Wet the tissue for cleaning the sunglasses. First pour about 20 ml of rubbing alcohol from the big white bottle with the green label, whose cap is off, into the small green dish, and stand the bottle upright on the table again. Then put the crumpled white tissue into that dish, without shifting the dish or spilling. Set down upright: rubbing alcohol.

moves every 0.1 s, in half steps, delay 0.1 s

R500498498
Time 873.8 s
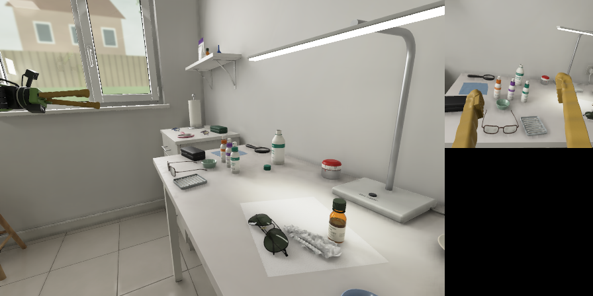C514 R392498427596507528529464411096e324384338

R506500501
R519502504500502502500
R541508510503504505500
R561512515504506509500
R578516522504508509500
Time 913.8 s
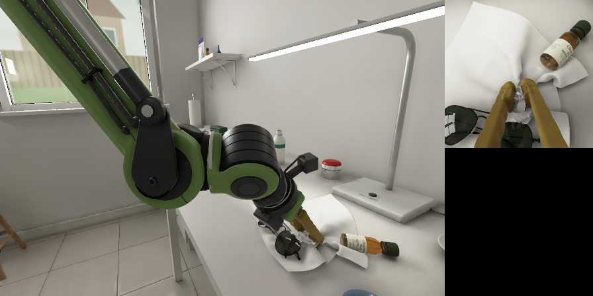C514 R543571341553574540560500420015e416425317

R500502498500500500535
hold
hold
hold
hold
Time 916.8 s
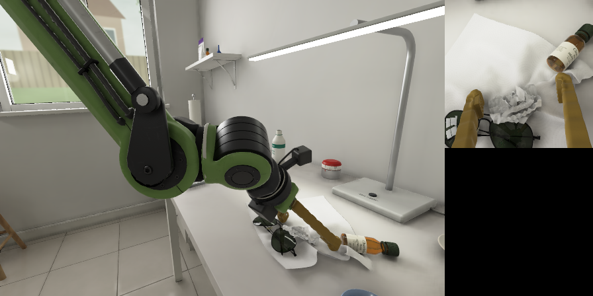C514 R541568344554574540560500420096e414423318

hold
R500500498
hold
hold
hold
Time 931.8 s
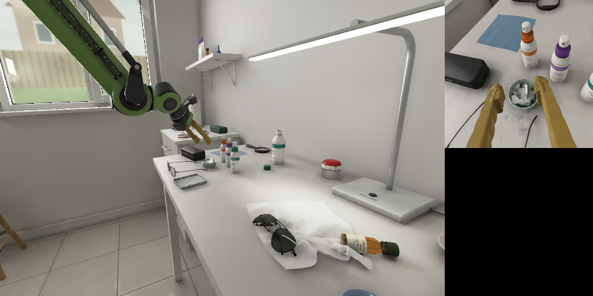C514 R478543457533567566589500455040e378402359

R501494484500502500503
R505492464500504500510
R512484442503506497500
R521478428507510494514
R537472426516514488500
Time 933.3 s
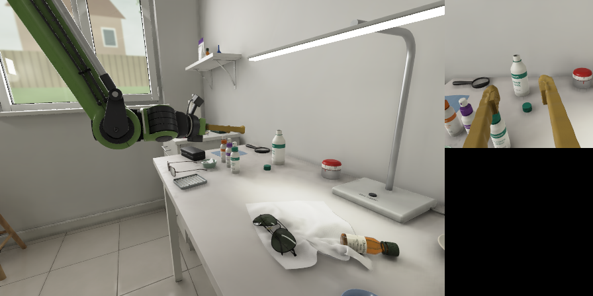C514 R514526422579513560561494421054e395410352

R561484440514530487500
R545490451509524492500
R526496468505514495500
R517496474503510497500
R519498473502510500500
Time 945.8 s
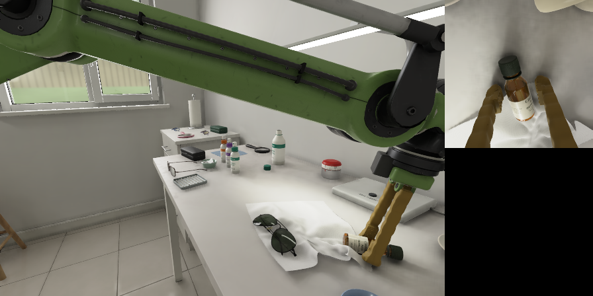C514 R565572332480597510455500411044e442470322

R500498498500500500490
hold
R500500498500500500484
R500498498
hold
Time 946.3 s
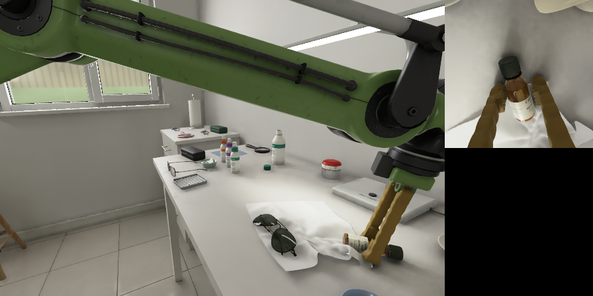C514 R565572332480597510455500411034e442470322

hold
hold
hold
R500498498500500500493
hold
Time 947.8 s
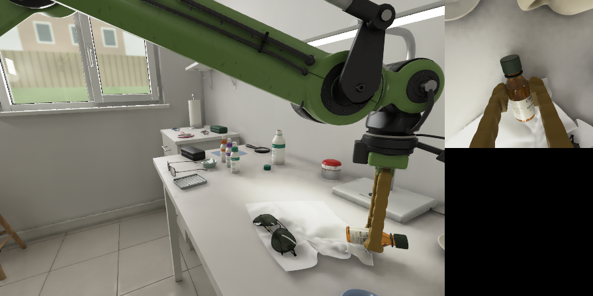C514 R565565331504600497446499416027e433448326

R499488496482510475500
R499488496482510475500
R500488498482512475500
R497488497480512476500
R496490499478510476500
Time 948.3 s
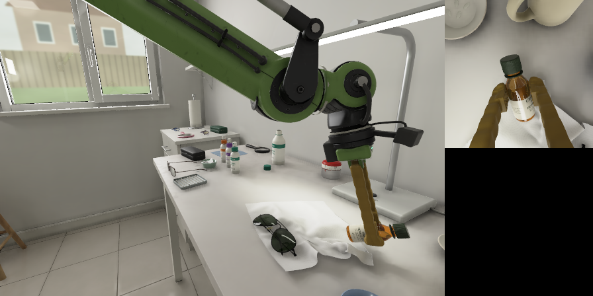C514 R565563331524595481438499421027e426438330

R496492501478510476500
R496490501480510476500
R496490501481510478500
R496492499479512478500
R496494501477512478500
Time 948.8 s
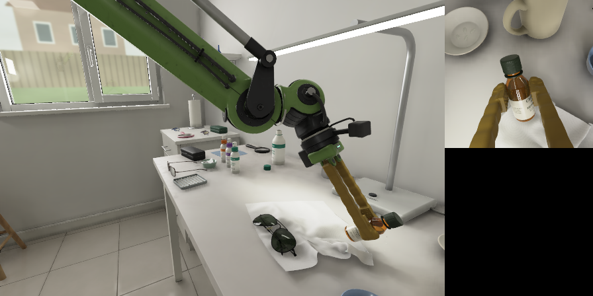C514 R564561331542580458430499429027e422433338

R495494503477510478500
R493496504477510478500
R495498503477512480500
R495498505475512481500
R493498504475510481500
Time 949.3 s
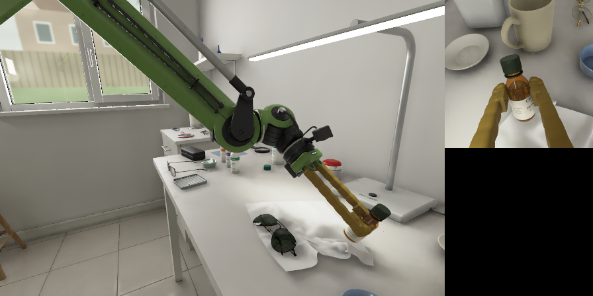C514 R563560332551559437423499436027e424438346

R493498506475510481500
R493500506475512481500
R493500506475512481500
R493498506476510483500
R493498504478510484500
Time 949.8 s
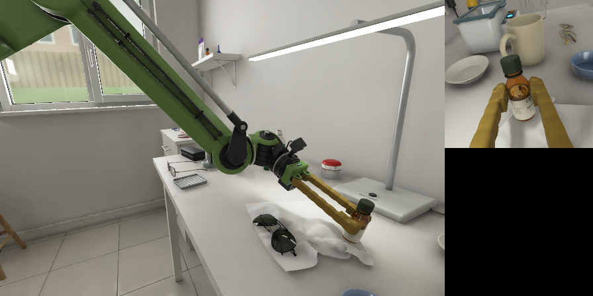C514 R561560334553536423418499443027e428446353

R495500505485508487500
R497498503490506490500
hold
hold
hold
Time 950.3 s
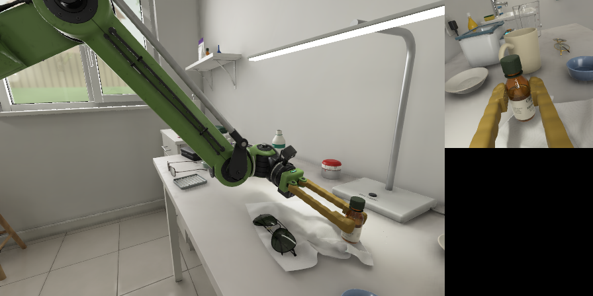C514 R560560335551523417415500448027e431454357

R500500498
R500502498
R500504498
R500504498
R500504498
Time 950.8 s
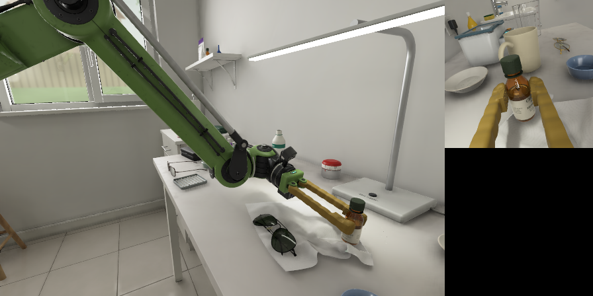C514 R560561335551523417415500448027e432455357

R500504498
R500504498
R500504498
R500504498
R500504498
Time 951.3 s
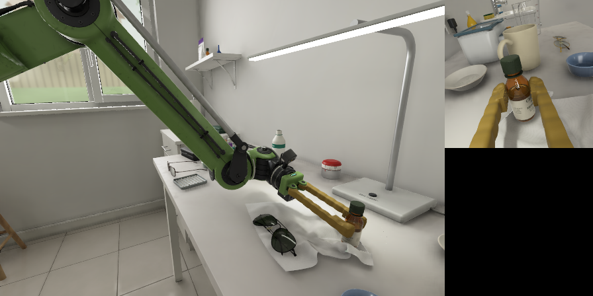C514 R560563335551523417415500448027e432456357

R500504498
R500506498
R500506498
R500504498
R500504498
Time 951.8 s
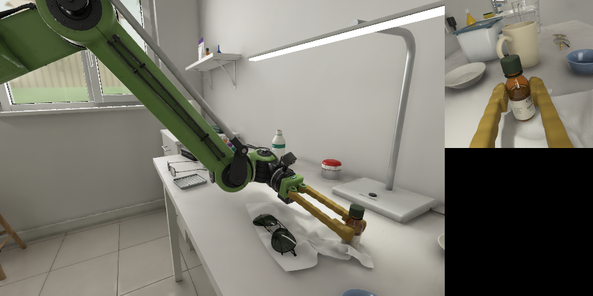C514 R560564335551523417415500448027e433457357

R500498498
hold
hold
hold
hold
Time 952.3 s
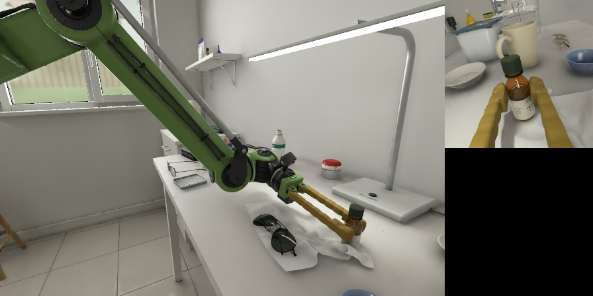C514 R560564335551523417415500448027e432457357

hold
R500498498500500500511
hold
hold
hold
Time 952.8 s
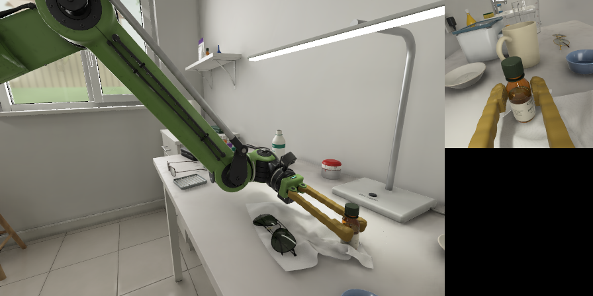C514 R560564335551523417415500448038e432457357

hold
hold
hold
hold
hold
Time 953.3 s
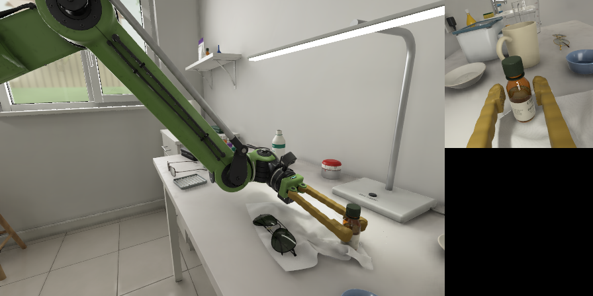C514 R560564335551523417415500448038e432457357

hold
hold
hold
hold
R494494510500500500509
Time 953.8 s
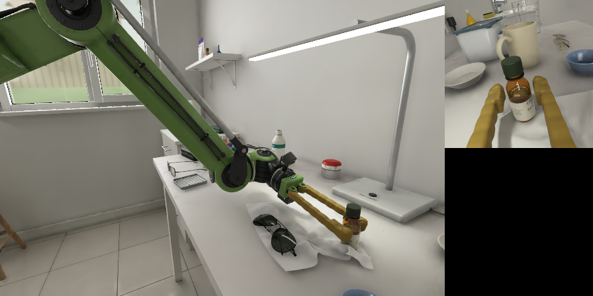C514 R560564335551523417415500448038e432457357

R488490519500500500522
R482484529
R477478534500500500538
R472460543
R471444545500500500537
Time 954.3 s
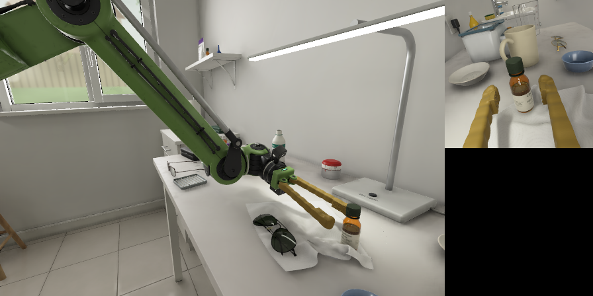C514 R556560342551523417415500448058e430454361

R471436545
R474436538500500500524
R482450529
R487466517
R495484507
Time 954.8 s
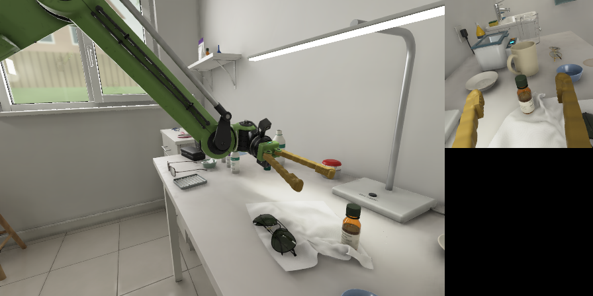C514 R549545353551523417415500448096e421441365

hold
hold
R500498498
hold
hold
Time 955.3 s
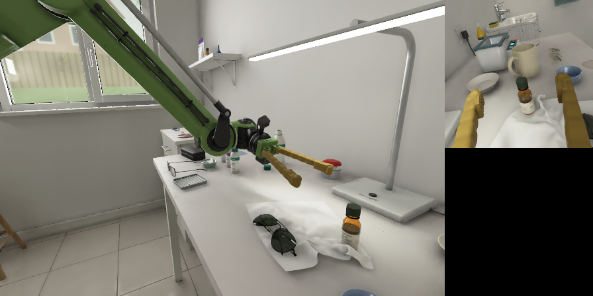C514 R549544354551523417415500448096e420441365

hold
hold
hold
hold
hold
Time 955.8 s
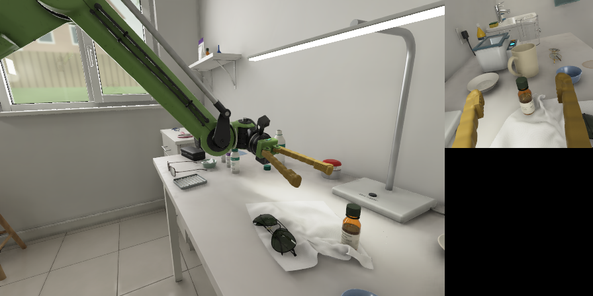C514 R549544354551523417415500448096e420441365

hold
hold
hold
hold
hold
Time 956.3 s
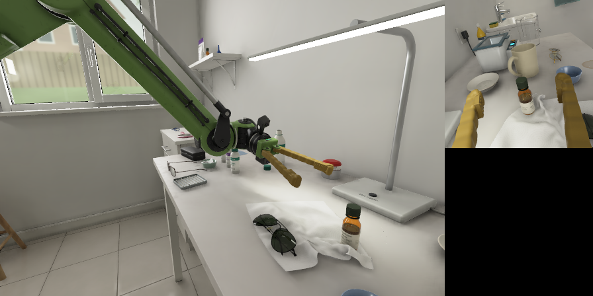C514 R549544354551523417415500448096e420441365

done
